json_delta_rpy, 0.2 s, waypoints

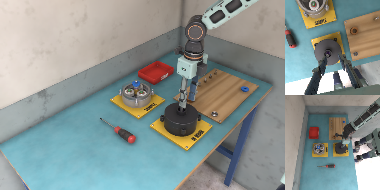R 486 68 999, 1 0 -100, 0 -100 0, 46. Base. Camera 83 720 1583, 56 -57 -60, -72 -70 -1

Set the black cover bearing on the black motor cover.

{"arm": {"position": {"x": -20.7, "y": -43.4, "z": -2.0}, "rotation": {"roll": -0.1, "pitch": 0.4, "yaw": 0.0}, "grip": 0.29}, "base": {"forward": -0.1, "left": -0.4, "turn_left": 0.0}}
